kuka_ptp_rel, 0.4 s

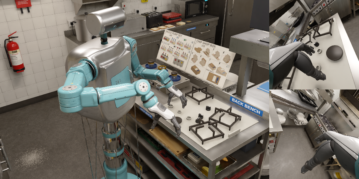R joints 106 63 -104 115 -115 65 -121, 491 -283 319, 0 0 -100, 100 0 0, 96, tips 15 -12 123, 21 106 124, 4 106 125. L joints -13 33 -7 129 13 -72 29, 350 285 91, 0 1 -100, -100 -5 0, 86, tips 15 4 125, 21 -97 125, 4 -97 125. Torso joints 491. Base. Camera 817 -1127 1006, -43 77 -47, 89 46 -5

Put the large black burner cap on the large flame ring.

R: PTP_REL {A1 0.01, A2 0.00, A3 0.01, A4 0.05, A5 -0.01, A6 0.03, A7 0.04}
L: PTP_REL {A1 7.59, A2 -3.54, A3 -10.16, A4 -8.32, A5 0.13, A6 4.85, A7 -6.55}
